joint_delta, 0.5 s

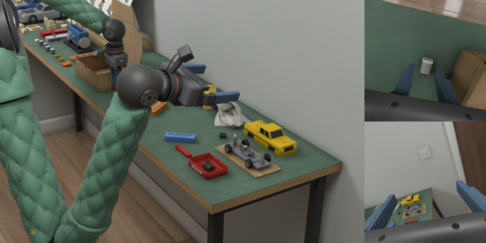R joints 8 16 45 143 -114 88 -3, 537 -462 442, 92 33 -20, 29 -94 -21, 110. L joints 60 85 -90 117 -108 65 -133, 530 545 60, 0 0 -100, -18 98 0, 37. Torso joints 824. Base. Camera 71 -1605 935, 29 85 -43, 95 -32 0

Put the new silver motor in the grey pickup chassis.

L489486496477497486485500 B500500500
